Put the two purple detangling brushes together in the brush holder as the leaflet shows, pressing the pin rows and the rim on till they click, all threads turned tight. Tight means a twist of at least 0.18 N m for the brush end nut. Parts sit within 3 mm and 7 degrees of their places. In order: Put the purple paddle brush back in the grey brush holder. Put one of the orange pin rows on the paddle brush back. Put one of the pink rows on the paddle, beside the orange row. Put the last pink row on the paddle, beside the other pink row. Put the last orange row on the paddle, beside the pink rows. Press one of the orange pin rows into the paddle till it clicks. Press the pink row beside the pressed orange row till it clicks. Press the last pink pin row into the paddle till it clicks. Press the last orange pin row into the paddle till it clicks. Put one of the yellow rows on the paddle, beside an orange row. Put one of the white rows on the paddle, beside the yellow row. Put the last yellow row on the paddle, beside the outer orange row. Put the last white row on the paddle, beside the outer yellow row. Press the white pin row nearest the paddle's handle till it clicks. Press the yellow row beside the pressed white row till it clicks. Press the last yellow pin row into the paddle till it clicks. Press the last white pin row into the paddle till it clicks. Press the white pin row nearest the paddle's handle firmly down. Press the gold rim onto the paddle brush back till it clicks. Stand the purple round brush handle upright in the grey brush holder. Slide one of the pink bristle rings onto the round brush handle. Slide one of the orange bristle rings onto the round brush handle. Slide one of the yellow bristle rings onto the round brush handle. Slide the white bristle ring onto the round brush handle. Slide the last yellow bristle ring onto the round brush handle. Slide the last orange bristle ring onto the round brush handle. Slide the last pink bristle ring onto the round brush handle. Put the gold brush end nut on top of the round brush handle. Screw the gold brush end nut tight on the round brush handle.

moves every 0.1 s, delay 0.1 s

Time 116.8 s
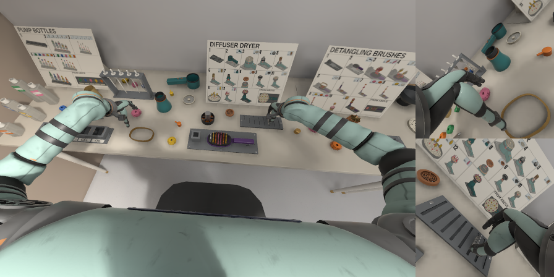C562 R578641353500600500509500600026t513513605i513566605m505537563e617579270 L413628345500600499492499400081t513510603i518411604m503411605e377584256

R507505502
R502500499
hold
hold
hold
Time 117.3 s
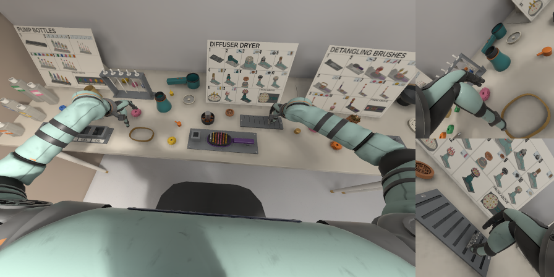C562 R581643354500600500509500600026t513513605i513566605m505537563e617579270 L413628345500600499492499400081t513510603i518411604m503411605e377584256

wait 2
R500501499
R500504499
R500507499
R500510499
R500510499
R501509499
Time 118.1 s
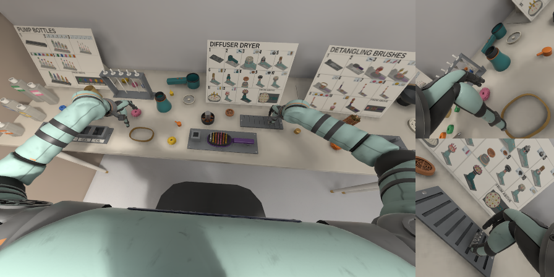C562 R581647354500600500509500600026t513513605i513566605m505537563e616581270 L413628345500600499492499400081t513510603i518411604m503411605e377584256

R500506499
R500503499
hold
R500499499
hold
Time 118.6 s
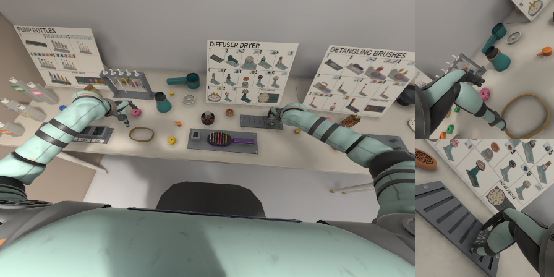C562 R581651354500600500509500600026t513513605i513566605m505537563e615583270 L413628345500600499492499400081t513510603i518411604m503411605e377584256

hold
Rt500503500i500497500
Rt500506500i500495500
hold
Rt500505500i500495500
Rt500505500i500495500
Rt500501500i500499500
